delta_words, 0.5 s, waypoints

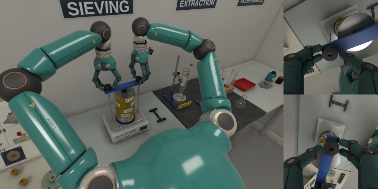R -1 402 632, -1 100 -1, 72 0 -69, 35, tips 0 -27 145, 12 25 146, -12 26 146. L -138 402 555, 0 100 0, 100 0 4, 35, tips 0 26 145, 12 -26 147, -12 -25 147. Base. Camera 729, 2 63 78, 100 -4 0

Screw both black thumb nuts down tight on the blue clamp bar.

R near 1 tipaway 1 ccw 65 open 1t500500500i500500500m500500500 L left 1 away 2 ccw 65 open 1i500500500m500500500 B500500500
